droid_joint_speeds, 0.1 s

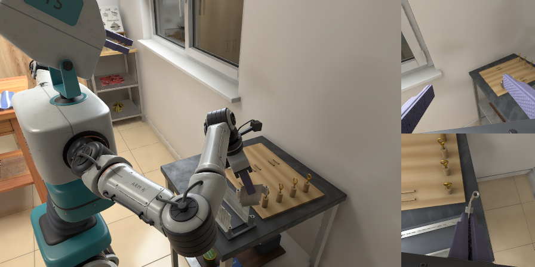R joints 123 82 -109 124 -100 90 70, 427 -406 155, 35 -19 -92, -48 -88 0, 2. L joints 98 82 -31 126 -71 80 25, 376 250 464, 78 -47 -42, -52 -86 -1, 128. Torso joints 392. Base. Camera -84 -820 719, 53 68 -50, 79 -61 0

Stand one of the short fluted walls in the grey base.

[-0.04, 0.91, 0.09, 0.15, 0.05, -0.24, -1.64, 1.00, -0.01, 0.00, 0.00, -0.01, 0.00, -0.01, -0.01, 0.00, 0.000, 0.000, 0.000, 0.00]
